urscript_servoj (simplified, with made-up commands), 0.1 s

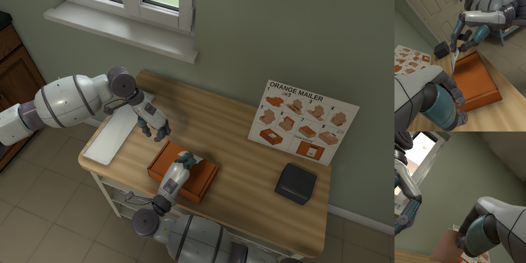R joints 71 31 -89 123 -49 -107 96, 649 -22 1001, 87 -13 -47, 43 -28 86, 0, tips 22 55 150, 25 69 153, 9 56 78. L joints 88 45 -66 93 96 -74 -47, 717 148 965, 0 7 -100, -3 100 7, 15, tips 21 -40 154, 30 -75 154, 6 -75 154. Torso joints 484. Base. Camera 224 -156 1823, 55 15 -82, 34 -94 6
right: servoj([1.2472, 0.5334, -1.5508, 2.1458, -0.8629, -1.8616, 1.6803])
right: rq_move(255)
right: set_thumb([0.022, 0.055, 0.150])
right: set_index([0.025, 0.069, 0.153])
right: set_middle([0.009, 0.056, 0.078])
left: servoj([1.5331, 0.7859, -1.1495, 1.6295, 1.6841, -1.2830, -0.8200])
left: rq_move(223)
left: set_thumb([0.021, -0.040, 0.154])
left: set_index([0.030, -0.075, 0.154])
left: set_middle([0.006, -0.075, 0.154])
set_torso([0.484])
set_base([0.000, 0.000, 0.0000])

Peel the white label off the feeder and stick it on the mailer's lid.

right: servoj([1.2002, 0.5210, -1.5095, 2.1171, -0.8746, -1.8296, 1.6687])
right: set_thumb([0.028, 0.074, 0.142])
right: set_index([0.030, 0.044, 0.141])
right: set_middle([0.009, 0.055, 0.079])
left: servoj([1.5321, 0.7856, -1.1501, 1.6288, 1.6839, -1.2824, -0.8204])
left: set_thumb([0.021, -0.039, 0.153])
set_base([0.000, 0.000, 0.0003])
